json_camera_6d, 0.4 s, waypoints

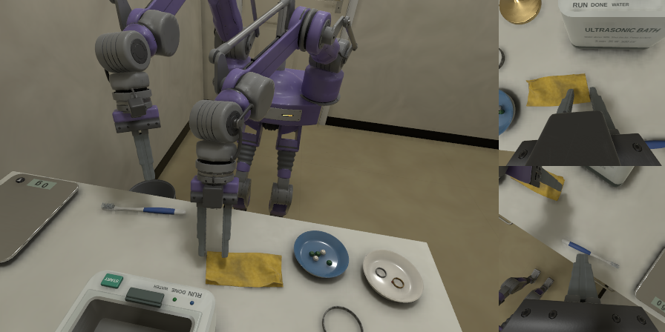R -212 16 600, 6 93 37, -94 17 -28, 0. L -67 156 533, -5 97 24, -100 -5 -1, 31. Camera 1299, 7 -78 -62
{"right": {"position": [-0.212, 0.016, 0.600], "rotation": [0.324, 0.334, -0.885, -0.944, 0.173, -0.280], "gripper": 0.000}, "left": {"position": [-0.067, 0.156, 0.533], "rotation": [-0.005, 0.238, -0.971, -0.999, -0.054, -0.008], "gripper": 0.031}}

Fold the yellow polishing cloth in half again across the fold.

{"right": {"position": [-0.211, 0.017, 0.600], "rotation": [0.324, 0.334, -0.885, -0.944, 0.174, -0.280], "gripper": 0.000}, "left": {"position": [-0.072, 0.179, 0.551], "rotation": [0.028, 0.212, -0.977, -0.999, -0.033, -0.036], "gripper": 0.021}}
